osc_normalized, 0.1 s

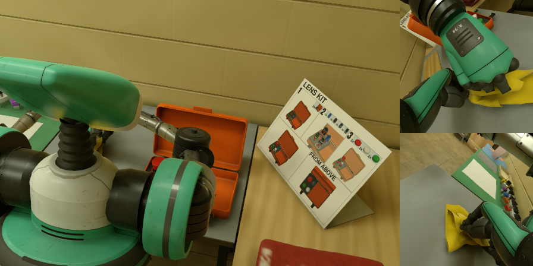R 488 211 40, -1 -4 -100, 2 100 -4, 0, tips 13 49 123, 21 45 124, 4 57 128, -12 46 122, -27 49 109. L 581 208 37, -1 4 -100, 3 100 4, 0, tips 15 -52 119, 22 -59 127, 4 -49 123, -12 -48 122, -28 -50 109. Base. Camera -478 -336 950, 78 14 -60, 21 -98 5

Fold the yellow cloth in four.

[0.035, -0.001, -0.030, 0.000, 0.000, 0.000, 1.00, 0.000, 0.000, 0.000, 0.000, 0.000, 0.000, 0.000, 0.000, 0.000, 0.000, 0.000, 0.000, 0.000, 0.000, 0.000, 0.035, 0.000, -0.034, 0.000, 0.000, 0.000, 1.00, 0.000, 0.000, 0.000, 0.000, 0.000, 0.000, 0.000, 0.000, 0.000, 0.000, 0.000, 0.000, 0.000, 0.000, 0.000, 0.000, 0.000, 0.000]
